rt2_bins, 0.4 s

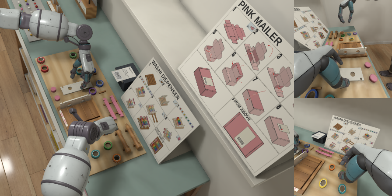R 734 -171 154, 0 32 -95, 100 2 1, 26, tips 21 35 153, 30 81 154, 6 81 154. L 767 205 57, -43 -6 -90, -28 96 7, 40, tips 21 -17 153, 21 -99 155, 8 -54 93. Base. Camera 403 -839 1388, 39 48 -79, 88 -45 16

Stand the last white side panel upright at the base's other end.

0 128 128 128 128 128 128 199 128 128 128 128 128 128 128 128 128 128 127 118 116 137 82 170 128 128 128 128 128 128 128 128 128 128 128 128
